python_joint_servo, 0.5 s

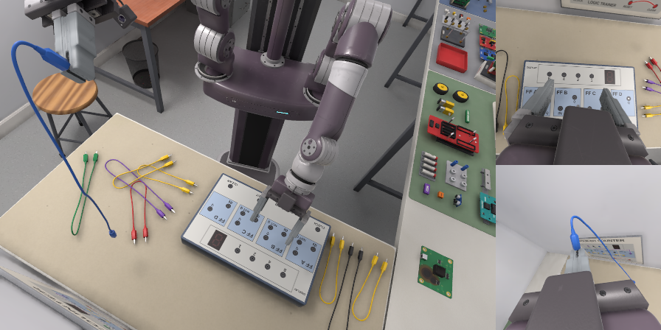R joints 20 9 8 68 59 51 -39, 598 -227 567, 85 39 -34, 25 -88 -40, 3. L joints -7 13 37 87 44 13 -56, 570 89 164, 54 -22 -81, -38 -92 0, 90. Torso joints 712. Base. Camera 841 -3 806, -56 0 -83, -18 97 12
right.servo_j([0.348, 0.148, 0.137, 1.187, 1.023, 0.885, -0.689])
right.gripper.move(0.003)
left.servo_j([-0.126, 0.220, 0.639, 1.513, 0.768, 0.225, -0.975])
left.gripper.move(0.090)
torso.move(0.712)
base.move(0.000, 0.000, 0.000)

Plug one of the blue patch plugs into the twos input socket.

right.servo_j([0.132, 0.087, 0.187, 1.241, 1.148, 0.819, -0.784])
right.gripper.move(0.000)
left.servo_j([-0.126, 0.220, 0.640, 1.511, 0.769, 0.225, -0.977])
